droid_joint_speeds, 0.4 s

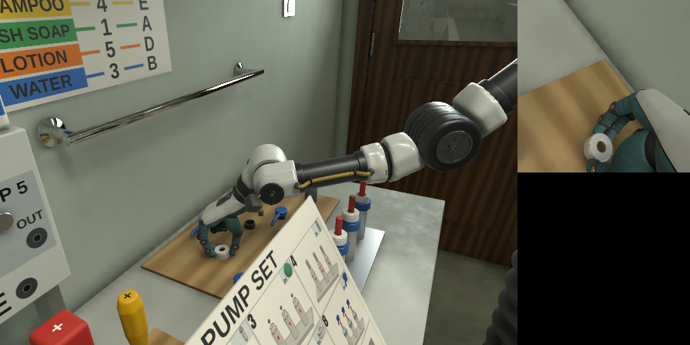R joints 42 7 39 -1 -43 10, 648 -319 24, 0 0 -100, 98 -21 0, 26, tips 15 25 124, 24 66 125, 6 66 125, -10 40 60, -21 40 54. Torso joints 374. Base. Camera 626 331 515, -9 -90 -43, -99 11 -3

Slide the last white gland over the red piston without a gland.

[-0.14, -0.01, 0.34, -0.11, -0.23, 0.20, 0.89, 0.001, 0.005, -0.002, 0.000, 0.000, 0.000, 0.001, -0.003, -0.002, 0.000, 0.002, -0.003, 0.000, 0.001, -0.003, 0.000, 0.000, 0.000, 0.000]
